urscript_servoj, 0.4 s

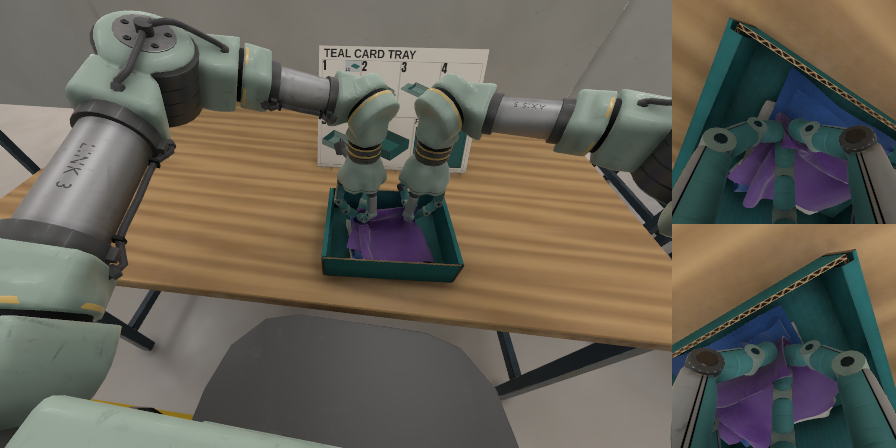R joints 99 23 -102 91 -112 99 0, 529 -96 847, 0 0 -100, -81 -58 0, 5, tips 0 -15 144, 8 3 143, -8 3 143. L joints 107 12 -113 88 -96 86 21, 514 24 847, -1 0 -100, 92 -40 -1, 5, tips 0 13 144, 8 -4 143, -10 -5 143. Torso joints 245. Base. Head 9 49. Camera 104 11 1277, 65 10 -75, 15 -99 0
servoj([1.7364, 0.4075, -1.7782, 1.5805, -1.9482, 1.7205, -0.0001]) # right
rq_move(245) # right
set_thumb([0.000, -0.015, 0.144]) # right
set_index([0.008, 0.003, 0.143]) # right
set_middle([-0.008, 0.003, 0.143]) # right
servoj([1.8665, 0.2027, -1.9786, 1.5283, -1.6799, 1.4930, 0.3646]) # left
rq_move(245) # left
set_thumb([0.000, 0.013, 0.144]) # left
set_index([0.008, -0.004, 0.143]) # left
set_middle([-0.010, -0.005, 0.143]) # left
set_torso([0.245])
set_base([0.000, 0.000, 0.0000])
set_head([0.1493, 0.8492])

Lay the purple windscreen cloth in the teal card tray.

servoj([1.7711, 0.4046, -1.7711, 1.5651, -1.9310, 1.7435, -0.0256]) # right
rq_move(242) # right
set_thumb([0.000, -0.016, 0.145]) # right
set_index([0.008, 0.004, 0.144]) # right
set_middle([-0.008, 0.004, 0.144]) # right
servoj([1.8992, 0.2004, -1.9706, 1.5099, -1.6624, 1.5227, 0.3330]) # left
rq_move(240) # left
set_thumb([0.000, 0.014, 0.145]) # left
set_index([0.009, -0.005, 0.145]) # left
set_middle([-0.011, -0.006, 0.145]) # left
set_base([0.000, 0.000, -0.0001])
set_head([0.1522, 0.8499])
